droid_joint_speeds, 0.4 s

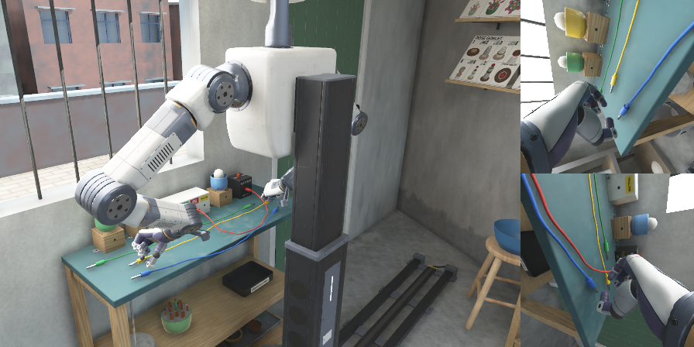R joints 7 60 -81 115 -38 -73 66, 303 -320 43, 23 -57 -79, 93 37 1, 14, tips 18 27 107, 17 67 108, 7 43 75, -10 40 66, -21 39 60. L joints 7 56 -80 115 -32 -82 67, 297 318 45, 13 60 -79, -98 21 0, 14, tips 17 -27 106, 17 -67 108, 7 -44 74, -10 -40 66, -21 -39 60. Torso joints 841. Base. Camera -659 855 711, 63 -70 -34, -74 -67 1

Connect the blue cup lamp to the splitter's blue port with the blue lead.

[-0.02, -0.07, 0.01, -0.10, -0.01, 0.00, 0.04, 0.86, 0.000, 0.000, 0.000, 0.000, 0.000, 0.000, 0.000, 0.000, 0.000, 0.000, 0.000, 0.000, 0.000, 0.000, 0.000, -0.01, -0.07, 0.01, -0.11, 0.00, 0.01, 0.04, 0.85, 0.000, 0.000, 0.000, 0.000, 0.000, 0.000, 0.000, 0.000, 0.000, 0.000, 0.000, 0.000, 0.000, 0.000, 0.000, -0.001, 0.000, 0.000, 0.000]
